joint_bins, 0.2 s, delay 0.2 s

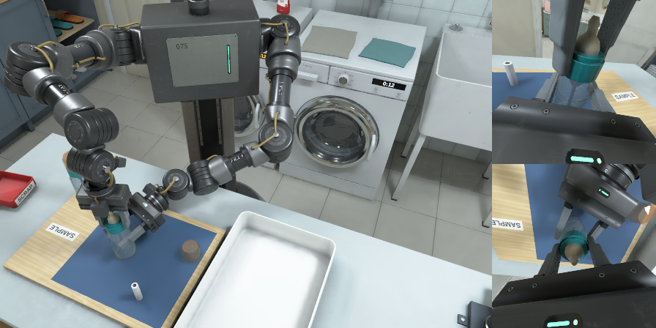R joints 113 25 -120 81 -74 24 155, 602 -267 141, 0 0 -100, 20 98 0, 50. L joints 64 -7 -96 71 11 -28 -112, 608 -275 89, 61 -77 -18, -78 -62 0, 55. Torso joints 719. Base. Camera 1243 -16 920, -71 9 -69, 14 99 -1

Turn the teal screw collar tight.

128 129 129 129 128 127 131 105 128 128 128 128 128 128 128 114 128 128 128 128
